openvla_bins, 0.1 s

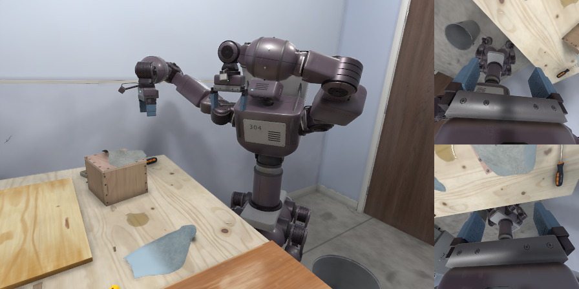R -305 -146 1112, -3 95 30, -52 -27 81, 94. L 39 -133 871, -3 96 29, -91 -14 38, 94. Camera 1349, 3 -96 -29

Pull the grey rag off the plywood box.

122 136 126 129 142 132 255 128 128 128 128 128 128 255
